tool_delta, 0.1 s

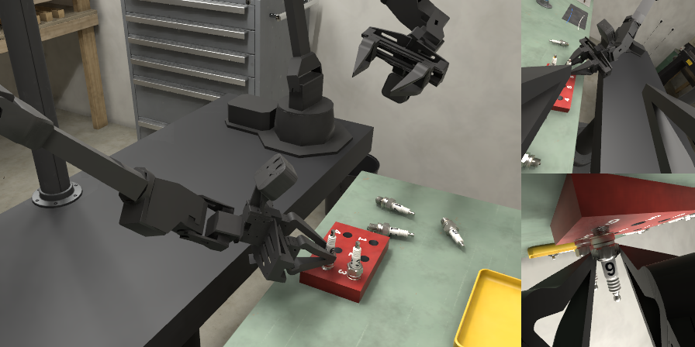R 95 464 595, 91 39 16, -17 1 98, 22. L 181 284 795, -63 25 -74, -78 -24 58, 66. Camera 514, 0 49 87, 100 0 0

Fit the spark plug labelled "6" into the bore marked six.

R503500500500497500495 L500500500
